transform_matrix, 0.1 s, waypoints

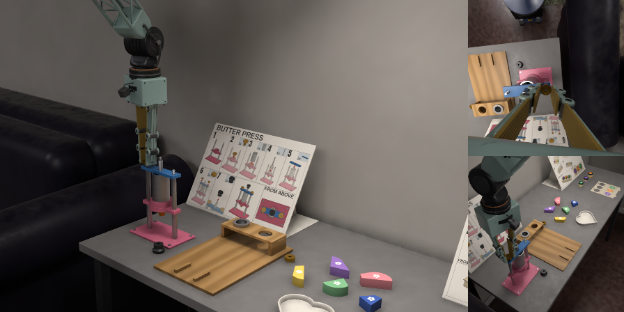R 879 151 1020, 0 0 -100, 24 97 0, 28. Camera -227 -1145 1539, 72 63 -29, 66 -75 1
matrix: -0.971 0.241 -0.001 0.879 0.241 0.971 -0.005 0.151 0.000 -0.005 -1.000 1.020; gripper: 0.028

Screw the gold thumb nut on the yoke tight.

matrix: -0.820 0.573 -0.003 0.878 0.573 0.820 -0.004 0.152 0.000 -0.005 -1.000 1.022; gripper: 0.000
